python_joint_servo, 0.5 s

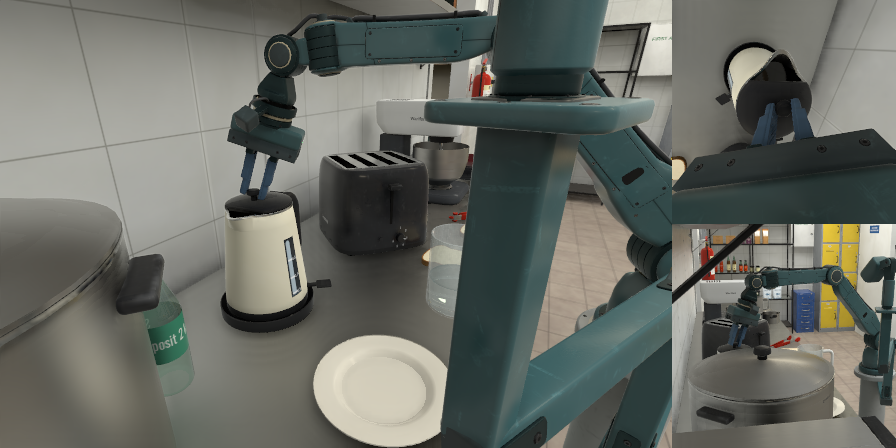R joints -36 36 61 0 63 78, 512 368 243, 28 20 -94, 63 70 34, 21. Camera -41 648 412, 71 -60 -37, -65 -76 -2
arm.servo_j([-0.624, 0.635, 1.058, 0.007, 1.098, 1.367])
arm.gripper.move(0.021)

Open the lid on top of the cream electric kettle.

arm.servo_j([-0.577, 0.610, 1.046, -0.120, 1.109, 1.520])
arm.gripper.move(0.012)
